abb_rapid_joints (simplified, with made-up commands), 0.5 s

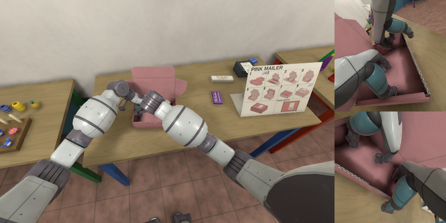R joints 30 16 -43 105 -7 -111 42, 549 -100 829, -29 -33 -90, 94 -27 -20, 59, tips 21 3 153, 20 110 154, 8 55 93. L joints 40 23 -40 84 65 -72 -52, 636 27 802, 0 0 -100, -12 99 0, 66, tips 22 -18 152, 30 -107 154, 6 -103 154. Torso joints 562. Base. Head -9 54. Camera 105 -12 1533, 58 -9 -81, -16 -99 0
T_ROB_R: MoveAbsJ [30.0,16.4,-43.3,104.9,-6.9,-111.0,42.5], v10, fine, tool0;
T_ROB_R: g_MoveTo 59.0;
T_ROB_R: Set_thumb [21.0,2.7,153.3];
T_ROB_R: Set_index [19.6,109.7,154.2];
T_ROB_R: Set_middle [8.4,54.5,93.2];
T_ROB_L: MoveAbsJ [39.7,22.6,-40.2,84.5,64.7,-72.4,-52.3], v10, fine, tool0;
T_ROB_L: g_MoveTo 66.1;
T_ROB_L: Set_thumb [22.5,-18.4,152.5];
T_ROB_L: Set_index [30.1,-107.1,154.1];
T_ROB_L: Set_middle [6.3,-102.8,153.7];
Set_torso [561.8];
Set_base [0.0,0.0,0.0];
Set_head [-9.3,54.2];

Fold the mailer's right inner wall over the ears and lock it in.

T_ROB_R: MoveAbsJ [30.5,16.5,-42.9,105.2,-7.2,-112.0,42.6], v10, fine, tool0;
T_ROB_R: g_MoveTo 62.3;
T_ROB_R: Set_thumb [21.4,2.7,153.1];
T_ROB_R: Set_index [17.7,116.7,153.2];
T_ROB_R: Set_middle [8.4,54.5,93.1];
T_ROB_L: MoveAbsJ [39.3,22.5,-40.2,83.1,64.6,-71.5,-53.9], v40, fine, tool0;
T_ROB_L: g_MoveTo 71.5;
T_ROB_L: Set_thumb [21.6,-12.7,153.1];
T_ROB_L: Set_index [30.0,-104.0,154.6];
T_ROB_L: Set_middle [6.2,-103.5,154.3];
Set_torso [560.2];
